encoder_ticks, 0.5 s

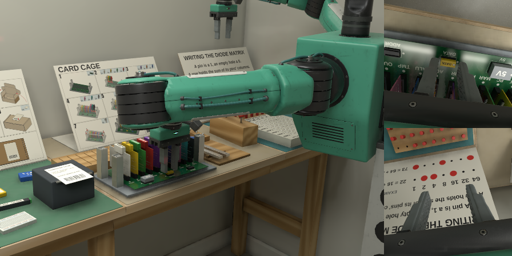R joints 122 41 -111 68 -68 100 -143, 684 -362 347, -1 0 -100, 21 98 -1, 50. L joints 89 63 -102 127 -99 80 -128, 445 281 42, 0 1 -100, 22 98 1, 27. Torso joints 567. Base. Camera -333 1298 549, 54 -79 -29, -82 -58 3
3438,2510,783,2821,1271,3184,420,50,3064,2769,884,3494,927,2961,590,27,567,0,0,2048

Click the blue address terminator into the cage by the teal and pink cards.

3437,2509,783,2819,1271,3183,418,50,3146,2738,966,3490,1053,3058,655,15,567,0,0,2048
